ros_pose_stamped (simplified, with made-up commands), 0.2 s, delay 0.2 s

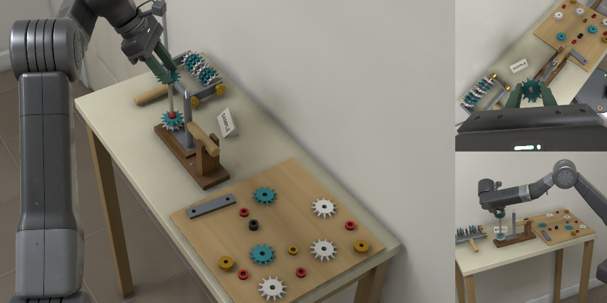R 675 290 189, 22 -50 -84, -91 -41 0, 37. Camera -207 -527 1102, 58 43 -70, 59 -80 0
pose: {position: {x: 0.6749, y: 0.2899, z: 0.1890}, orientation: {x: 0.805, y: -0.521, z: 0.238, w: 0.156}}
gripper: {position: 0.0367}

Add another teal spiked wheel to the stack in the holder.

pose: {position: {x: 0.6749, y: 0.2894, z: 0.1290}, orientation: {x: 0.805, y: -0.521, z: 0.238, w: 0.154}}
gripper: {position: 0.0269}
